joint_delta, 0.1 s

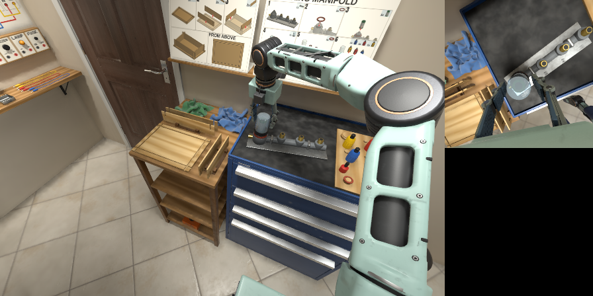R joints 4 58 65 69 -62 78 -112, 624 264 125, 20 -5 -98, -20 -98 1, 66. Torso joints 430. Base. Camera -7 167 607, 63 28 -72, 40 -92 0

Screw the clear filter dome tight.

R468541503379548579441500 B500500500
